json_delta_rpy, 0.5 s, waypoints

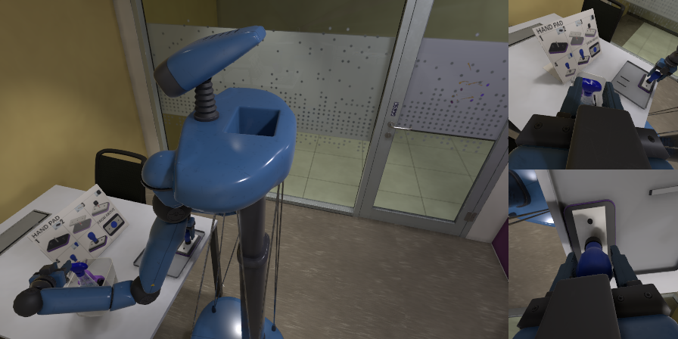R 278 -234 81, 0 0 -100, 99 -11 0, 56. L 544 245 376, 33 -85 -41, -93 -37 0, 36. Base. Camera -252 834 1281, 13 -82 -56, -99 -16 0

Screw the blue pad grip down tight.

{"right": {"position": {"x": 0.2, "y": 0.3, "z": 0.0}, "rotation": {"roll": 0.0, "pitch": 0.0, "yaw": 67.0}}, "left": {"position": {"x": -0.2, "y": -0.4, "z": -0.9}}, "base": {"forward": 0.0, "left": 0.1, "turn_left": 0.0}}
